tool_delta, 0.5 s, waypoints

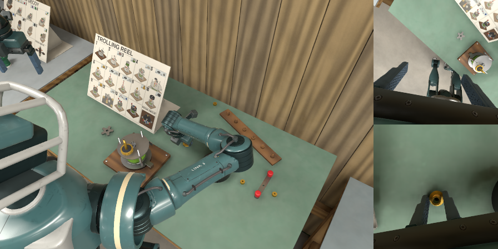R -34 972 726, 20 94 28, 81 0 -58, 28. L -536 575 724, 0 100 -1, 99 0 -11, 110. Base. Camera 990, -2 77 64, 100 3 0

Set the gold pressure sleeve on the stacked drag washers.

R502500494500501500478 L500500500500501500500 B500500500
